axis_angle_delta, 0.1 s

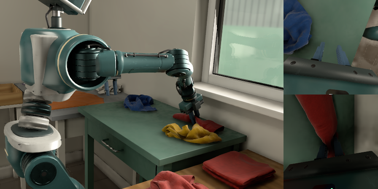R 647 -135 844, 41 0 -91, 91 1 41, 18. L 405 259 912, 0 -26 -97, -100 -1 0, 36. Base. Camera -340 -1106 1291, 55 80 -24, 83 -56 4

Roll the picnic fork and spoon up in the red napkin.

right position: 0.1 0.0 0.5; rotation: -0.02 1.00 0.00 5.6; gripper: 5.0
left position: 0.0 0.0 0.0
